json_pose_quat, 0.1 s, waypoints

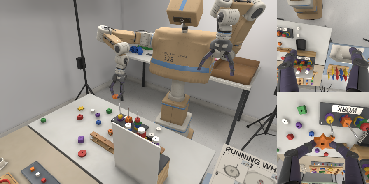R 386 -311 998, 31 -4 -95, 13 99 0, 29, tips 0 -24 146, 0 22 146. L 376 250 1284, 3 0 -100, -1 100 0, 126, tips 0 75 146, 0 -74 147. Base. Camera 1281 289 1630, -78 -38 -49, -44 90 1
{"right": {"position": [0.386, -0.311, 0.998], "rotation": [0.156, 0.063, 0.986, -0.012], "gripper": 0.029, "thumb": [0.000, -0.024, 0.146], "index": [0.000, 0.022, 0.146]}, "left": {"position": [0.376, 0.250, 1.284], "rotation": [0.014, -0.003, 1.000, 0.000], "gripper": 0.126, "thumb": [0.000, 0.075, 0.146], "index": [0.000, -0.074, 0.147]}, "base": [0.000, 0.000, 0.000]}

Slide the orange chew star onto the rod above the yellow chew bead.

{"right": {"position": [0.389, -0.282, 0.976], "rotation": [0.155, 0.088, 0.984, -0.016], "gripper": 0.015, "thumb": [0.000, -0.015, 0.144], "index": [0.000, 0.009, 0.143]}, "left": {"position": [0.376, 0.251, 1.284], "rotation": [0.014, 0.000, 1.000, -0.001]}, "base": [0.000, 0.001, -0.001]}
